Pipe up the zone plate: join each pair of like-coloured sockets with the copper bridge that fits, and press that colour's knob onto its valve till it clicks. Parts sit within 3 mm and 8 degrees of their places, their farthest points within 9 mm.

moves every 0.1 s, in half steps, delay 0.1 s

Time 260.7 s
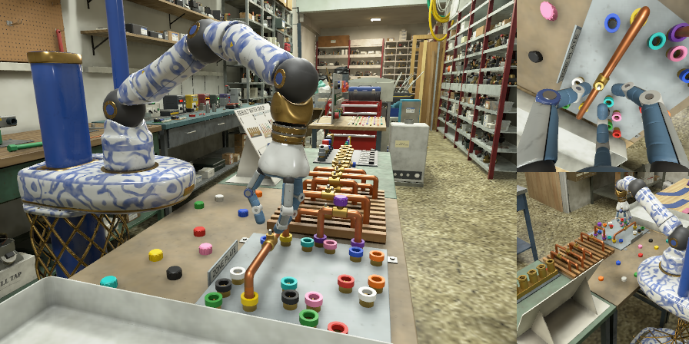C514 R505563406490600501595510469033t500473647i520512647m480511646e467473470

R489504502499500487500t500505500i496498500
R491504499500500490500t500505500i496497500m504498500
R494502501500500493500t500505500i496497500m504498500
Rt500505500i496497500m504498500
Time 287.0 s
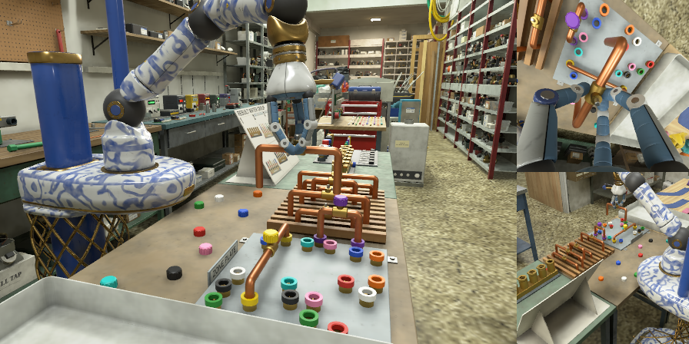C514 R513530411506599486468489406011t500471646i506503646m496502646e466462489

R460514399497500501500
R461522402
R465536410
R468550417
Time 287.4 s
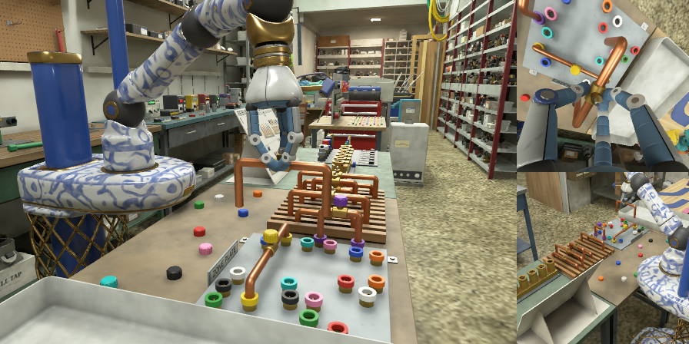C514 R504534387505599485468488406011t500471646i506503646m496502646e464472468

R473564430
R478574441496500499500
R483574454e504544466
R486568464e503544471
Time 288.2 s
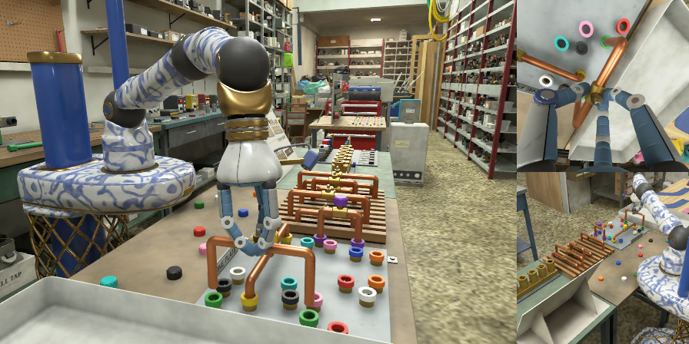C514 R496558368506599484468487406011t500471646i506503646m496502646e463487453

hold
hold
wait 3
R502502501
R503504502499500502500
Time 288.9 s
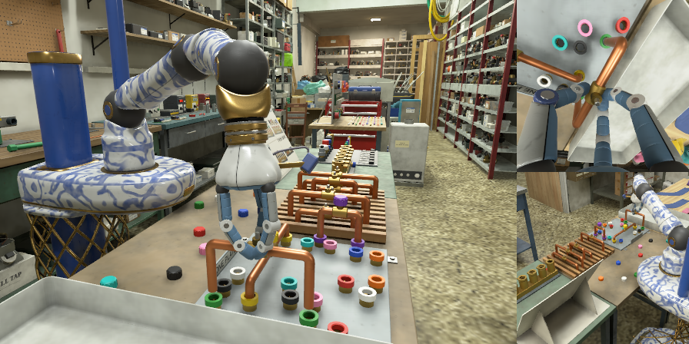C514 R496558367506598484468486406011t500471646i506503646m496502646e463487453

R502508504498500503500
R502510504
R502512501497502501500
R500510500
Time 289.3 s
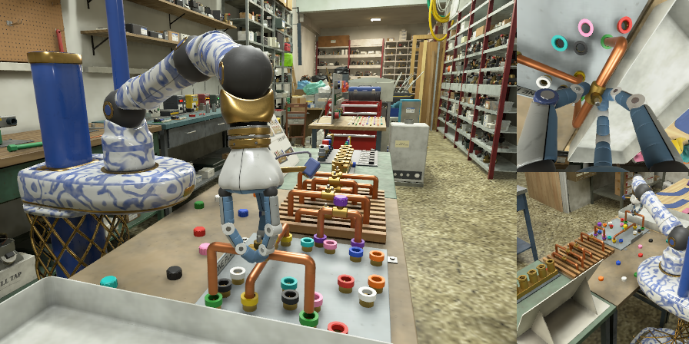C514 R496560368504598483469485406011t500471646i506503646m496502646e464487454

R500508500500500500500
R500506500
hold
R500504500
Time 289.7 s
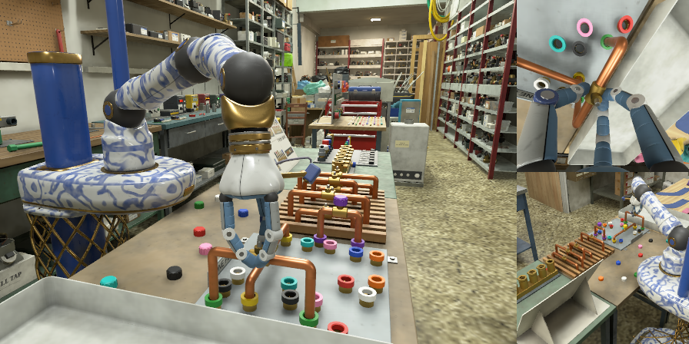C514 R496562368504598482468484407011t500471645i506503646m496503646e464488455

hold
hold
hold
hold
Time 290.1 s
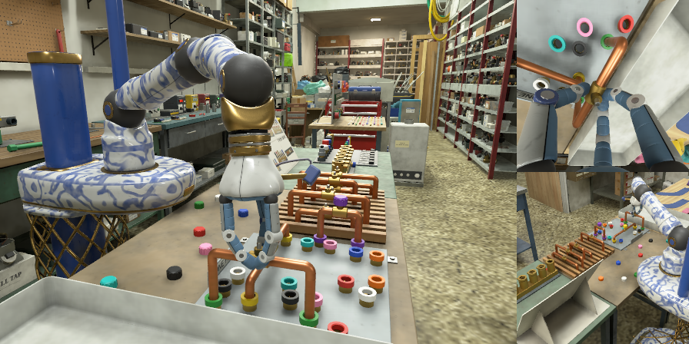C514 R496562368504598482468484407011t500471645i506503646m496503646e464488454

hold
R500504500
R500508500t500516494i481490486m520488484
R499508502t500505498i493496496m507496495
R501506503t500499500i501500500m499500500
R501504503t500499500i501500500m499500500
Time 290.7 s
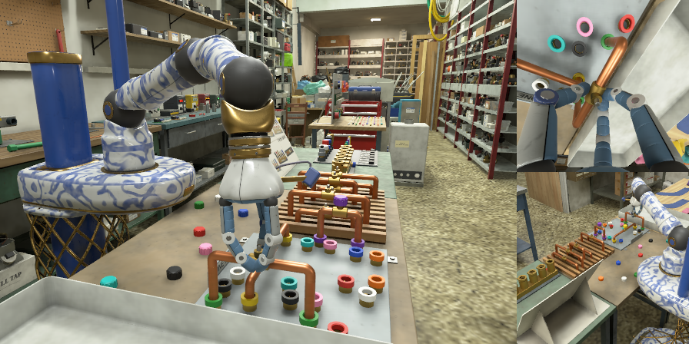C514 R496564368504598482468484407012t500470646i506503646m496503647e464488455

Rt500499500i501501500m499500500
R502500501t500498500i501501500m498500500
R502498501t500494500i506503499m494503499
R501482503t500489501i516509500m483509499
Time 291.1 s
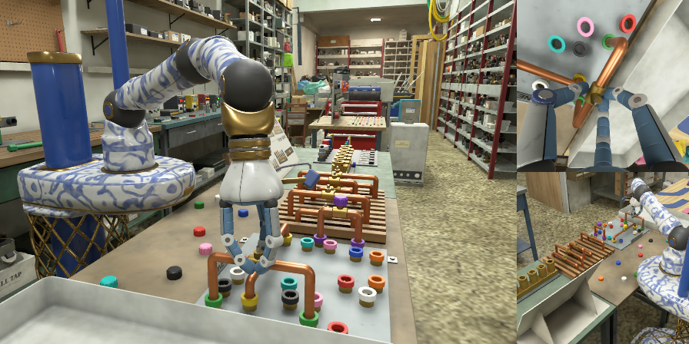C514 R496564368504598482468484407018t500467646i509505646m493505647e465488455

R499466504t500501500i510506500m487506499
R498462506503500499500t500506500m491504500
R499466504504500501500t500508500m498501500
R501472503507500500500t500505500
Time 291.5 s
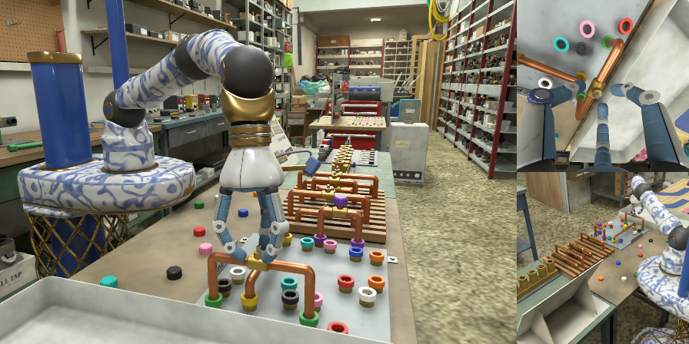C514 R496559369504598483468485406038t500465646i520511646m480511646e464486455

R501478503509500501500t500504500
R501488503509500501500t500504500
R501496503509500501500t500501501i499499501m501499501
R502502504510500500500t500504501i497498501m503498501
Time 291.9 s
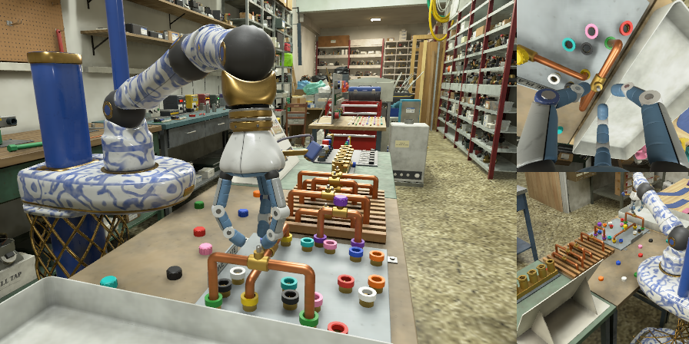C514 R497554370504599488468490406034t500471646i520511646m480511646e461487452

R501504503507500500500t500505500i496498500m504498500
R501506503507500500500t500506500i495497500m505497500
Rt500506500i495497500m505497500
Rt500505500i495497500m505498500
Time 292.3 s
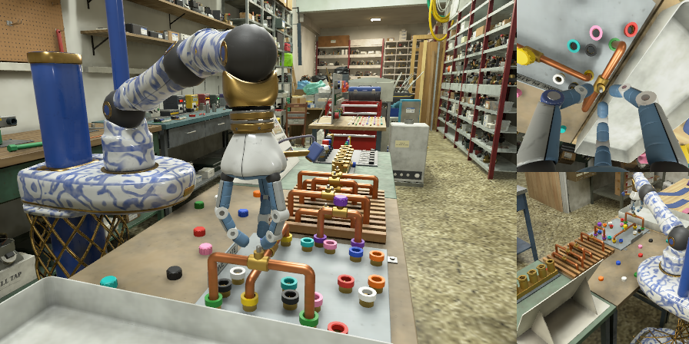C514 R497555371503600494468496405025t500477647i516509647m484509647e459490448

Rt500506500i495497500m505497500
Rt500506500i495497500m505497500
Rt500506500i495497500m505497500
R500500500t500506500i495497500m505497500
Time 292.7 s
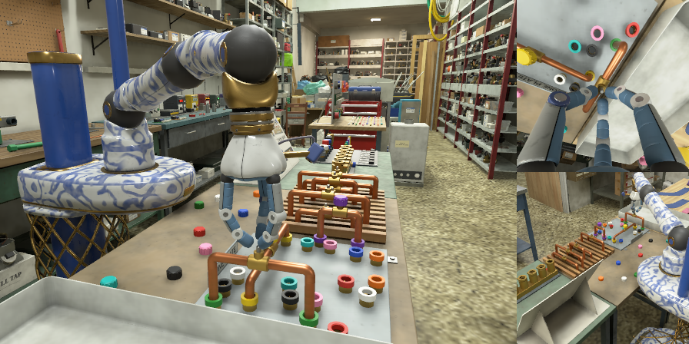C514 R497555371504600495468496405011t500484647i510506647m489506647e459491448

Rt500506500i495497500m505497500
Rt500506499i496498499m504498499
Rt500506500m504498499
Rt500503498i494497497m506497497
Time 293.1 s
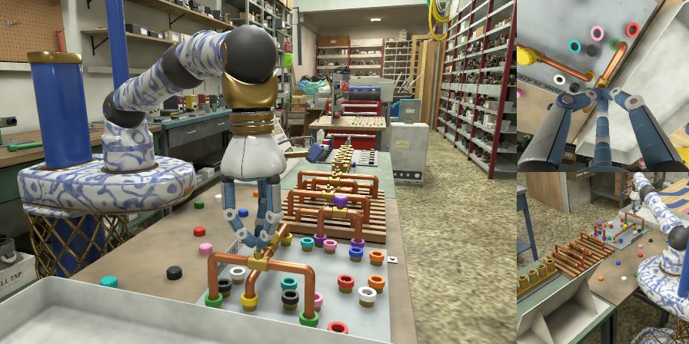C514 R497555371504600495468496405000t500491647i507503648m493504648e459491448

Rt500504498i492496496m508496496
R500502500t500504497
R499506502i493496496
R499514502
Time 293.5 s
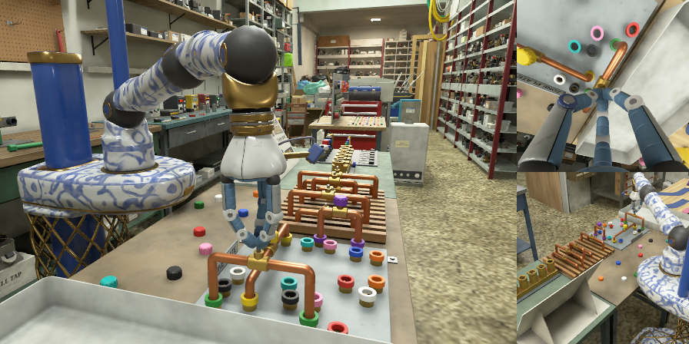C514 R497556371504600495468496405000t500492647i506503648m494503648e459491448

R499520502
R500526500t500506497i489495494m510495494
R500536500t500505498
R502540497
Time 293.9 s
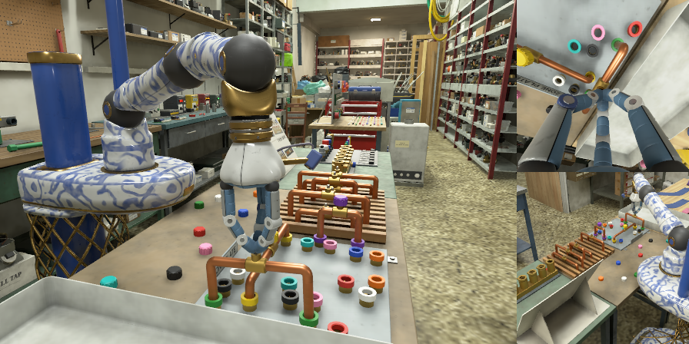C514 R497559371504600495468496405000t500494645i504503647m495503647e460491448

R501530498t500505498i490493494m510494494
Ri489492493m512492493
Rt500503500i491492495m511493494
hold
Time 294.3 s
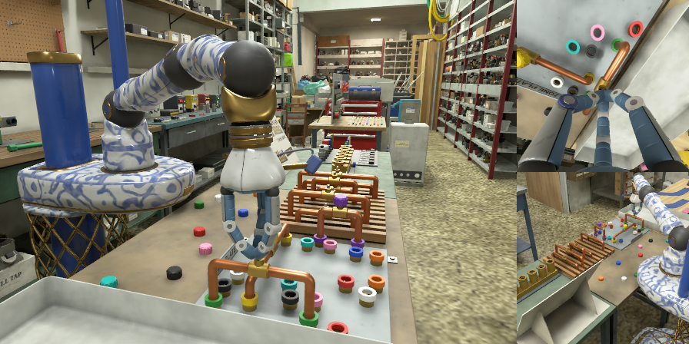C514 R497560371504600494468496405000t500496644i504505647m493505648e460491448

R501524498t500502500i493494496m509494495
R499504502t500501500i497497499m503497499
R497484508t500499500i500499499m500499500
R491472523499500502500t500499499i501500499m499500499
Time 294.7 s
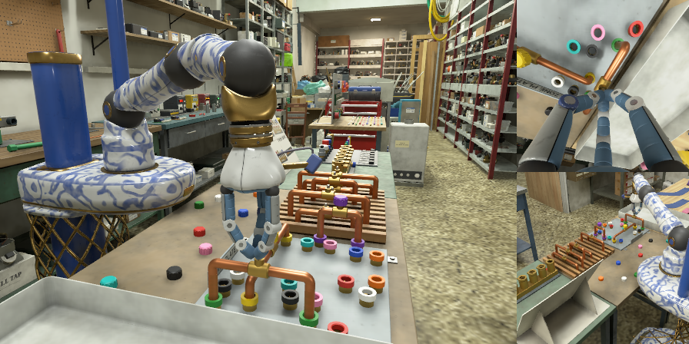C514 R497559371504600495468496405000t500495645i505506648m492506649e460491449

R486468541499500502500t500494500i505503499m495502499
R481480562499500504500t500487501i510504499m492504498e526440571
R474494579501500506500t500482502i514506500m488506499e527438584
R470502593502500508500t500484501i513506500m488506499
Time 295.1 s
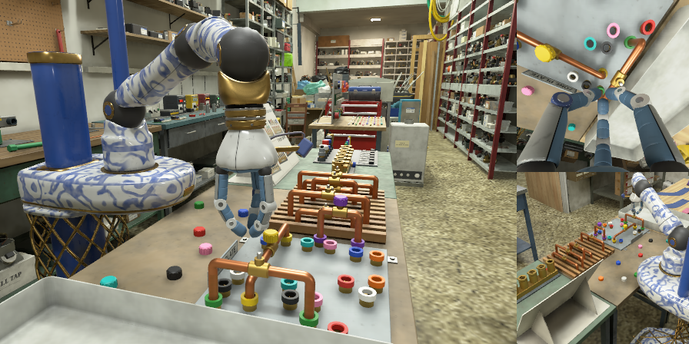C514 R493554381502600494469495405014t500485645i512508647m487508647e464480459

R465508600502500508500t500492501
R467516601502500508500
R467520601502500508500t500499500
R467520601500500510500
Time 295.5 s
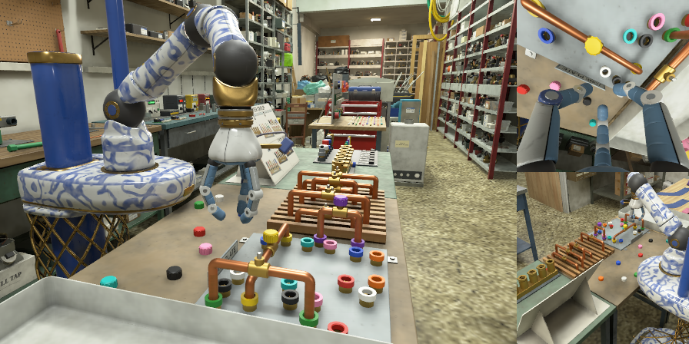C514 R485557405497600494469493405037t500474647i522513647m477513647e466465482

R467520601502500508500e497470578
R468522599502500508500e495474574
R468522599502500508500
R466522598502500508500
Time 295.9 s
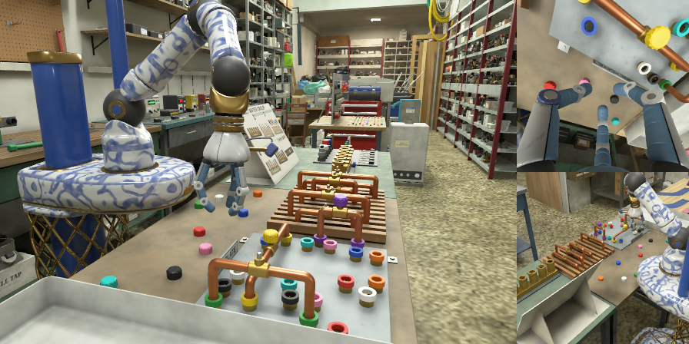C514 R479561424492599494469491405037t500473646i522514647m477513647e465459495

R467522601502500508500
R468522599500500510500
R468522599500500510500
R465522600502500508500e477490565
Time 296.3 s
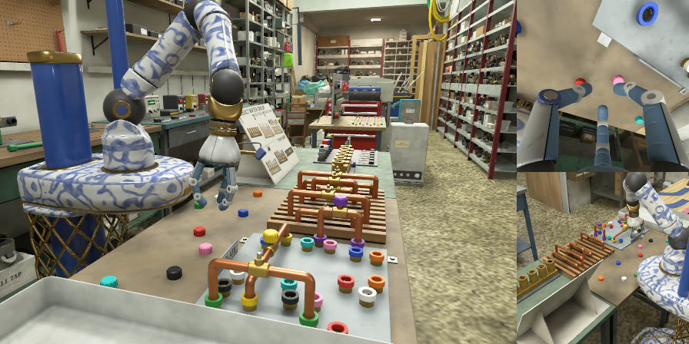C514 R472565445486599493470489405037t500473646i523514647m477513647e460454509

R465520600502500508500
R468520599502500508500
R468522599502500508500
R466522598502500508500
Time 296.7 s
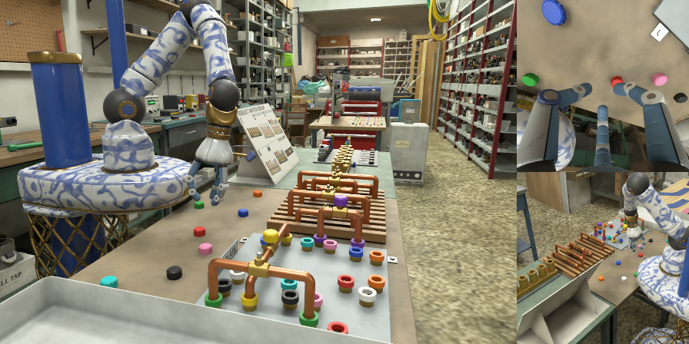C514 R465570466481598493471488405037t500473646i523514647m477513647e454451523

R466520598502500508500
R466518598502500508500
R466518598503500507500e464502555
R469516588503500507500e466504549
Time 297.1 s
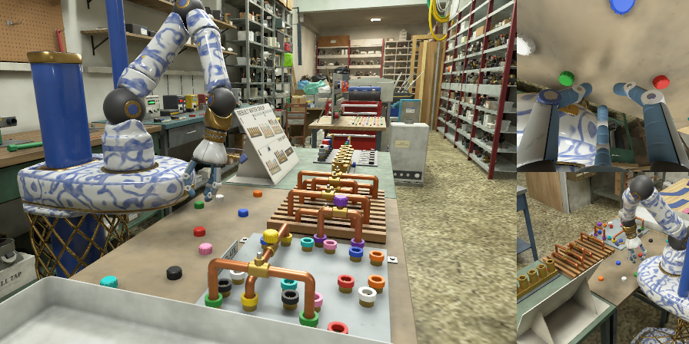C514 R457574488476597493472486405037t500473646i523514647m477513647e446451536

R474514572503500507500
R482510551
R490504532501500503500
R495500514
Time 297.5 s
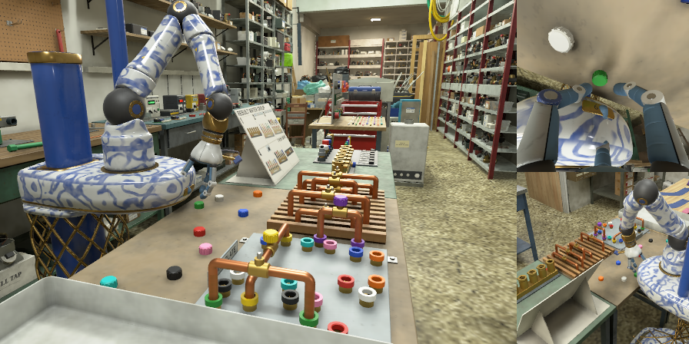C514 R453577502473596493472486405037t500473646i523514647m477513647e440451544

R499500504
hold
hold
hold
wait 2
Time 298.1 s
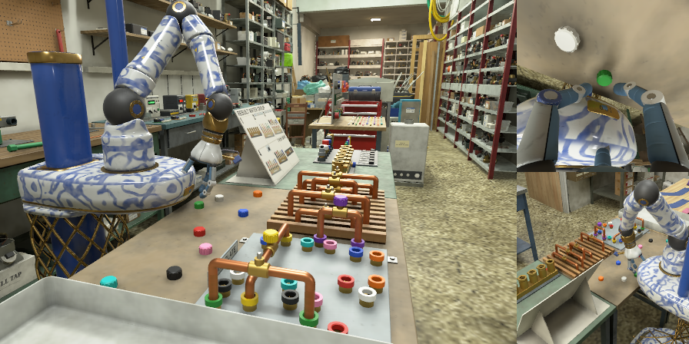C514 R452577503472596493472485405037t500473646i523514647m477513647e439451546

hold
hold
R500502500
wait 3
R502508497502502501500
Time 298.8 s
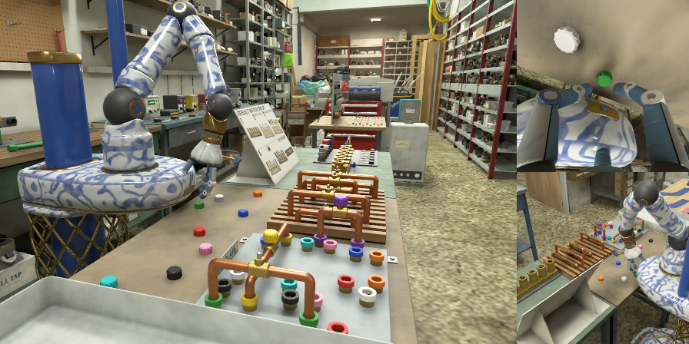C514 R452577503472596493472485405037t500473646i523514647m477513647e439451546

R505520496
R506532499501502498500
R503536499
R500530500
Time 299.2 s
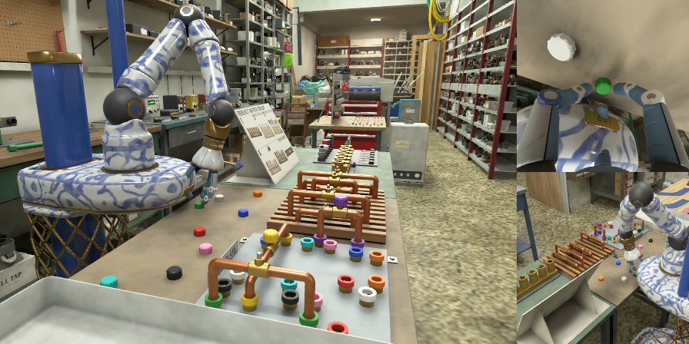C514 R453582502472596494471486405037t500473646i523514647m477513647e444454545

R500520500t500502500i497498500m503499500
R500510500t500504500i495497500m504498500
R500504500t500504500i496497500m504498500
R498504499t500504500i496497500m504497500
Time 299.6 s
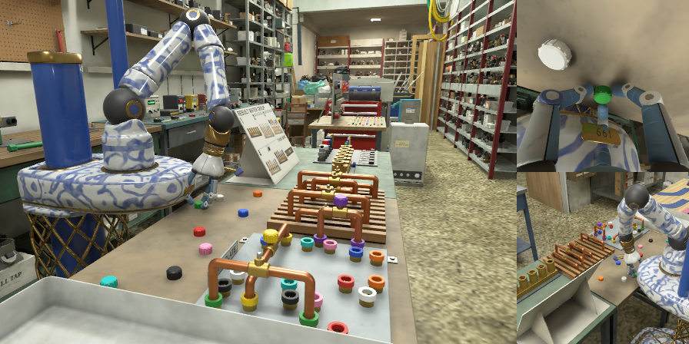C514 R453586502472596494471486405031t500476646i519512646m479512647e448457545

Rt500504500i497497500m504498500
Ri497497500m505498500
Rt500499500i501499500m501500499
Rt500504498i494495497m508496496
Rt500510496i487491493m515491492
Rt500514494i482489490m519489490
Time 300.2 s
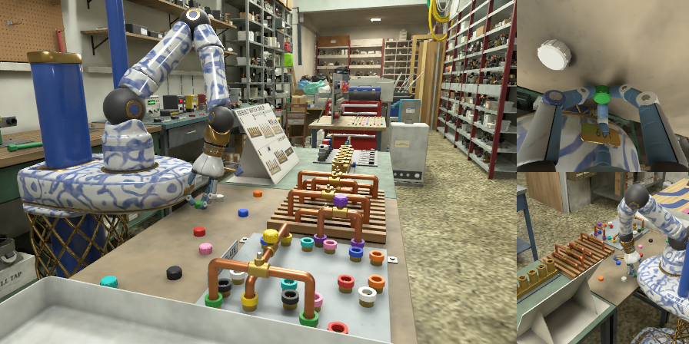C514 R453586502473596495471487405024t500479646i516510646m482510646e449457544

hold
Ri483491490
hold
R500500500
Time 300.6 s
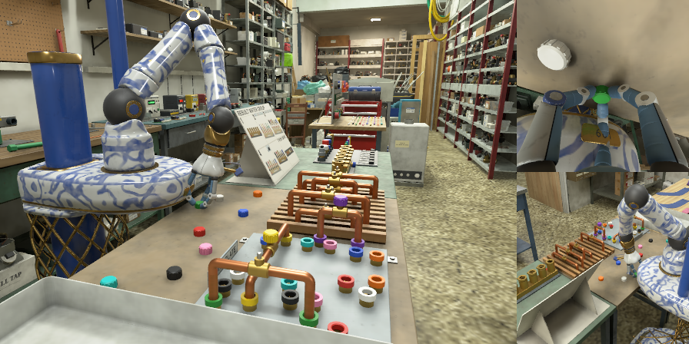C514 R453586502472596495471487405021t500480645i515509646m484509646e449457544

R500490500
R499476497
R500462490500498500500t500509497i489494495m512493494
R504452481500494500500i490494495
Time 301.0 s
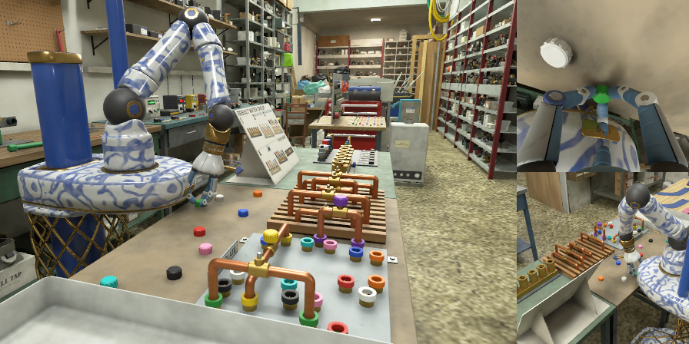C514 R453583502472596495471487405021t500480646i514509645m483509646e445454544

R514450459500486500500t500510495i488492493m514492492
R524452434500478500500t500512494i486491492m516491491
R530462414500470500500t500514494i484490491m517490490
R533472403497466501500
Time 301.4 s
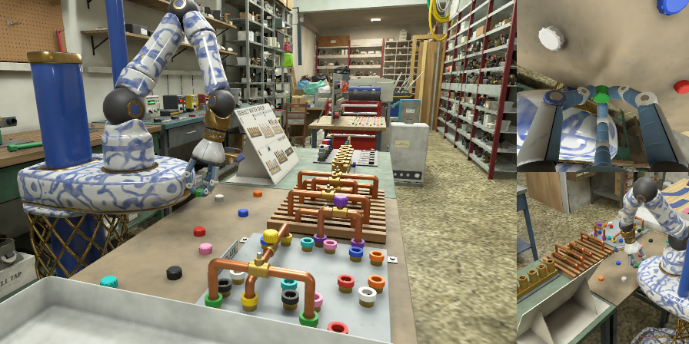C514 R456573494474596493480487403021t500480646i514509645m483509646e442450540

R533478399497464501500t500513494e535504461
R534480397498464499500e536506455
R536482396498464499500
R536482396498464499500
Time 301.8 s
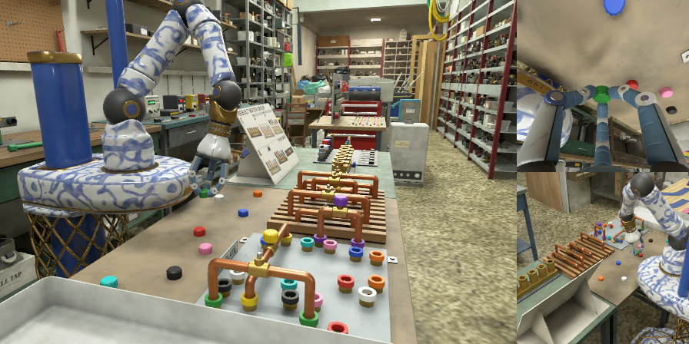C514 R464567470477596486509487401021t500480646i514509645m483509646e450449527

R534482397498464499500
R534482397498464499500
R534480397497464498500
R534480397497464498500
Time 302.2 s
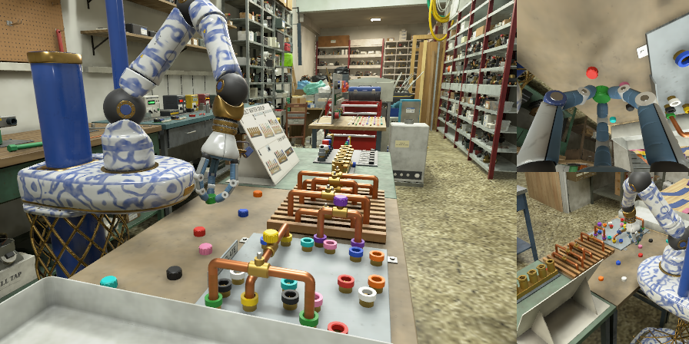C514 R470564450480596481531488406021t500480646i514509645m483509646e454450517

R534480397498464499500
R533480399498464499500
R533480399497464498500
R533480399497464498500
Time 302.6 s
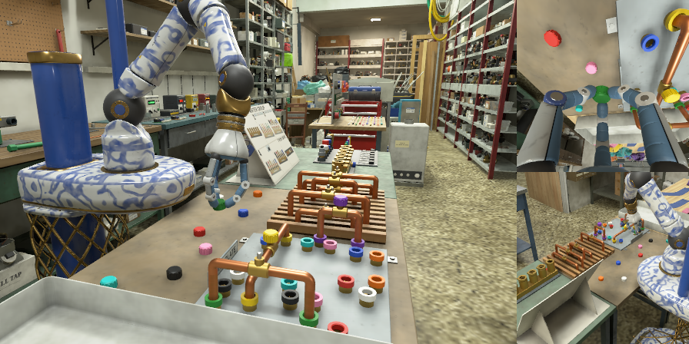C514 R478560428486596476555487418021t500481646i514509645m483509646e457451502

R534480397498464499500
R534480397498464499500
R532480398499466497500
R532480398499466497500
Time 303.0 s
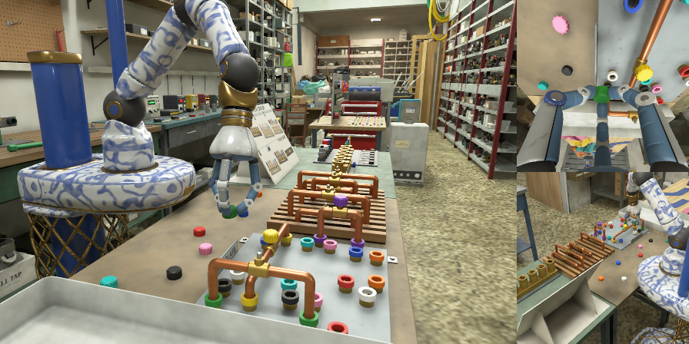C514 R485556406493596473575487435021t500480646i514509645m483509646e458455487

R534482397498464499500
R535486400498464499500e501544425
R531494410499468497500e500548430
R527502422498472496500
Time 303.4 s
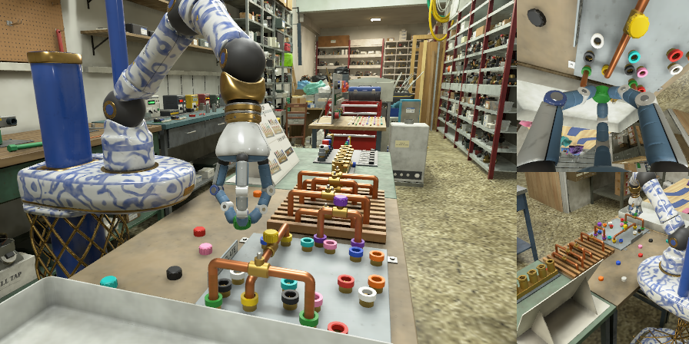C514 R492553384500596473589487456021t500480646i514509645m483509646e458463470

R520506446497480498500
R512506469498488499500
R506504487t500511494i488492493m514490492
Rt500509496i491493495m511492494
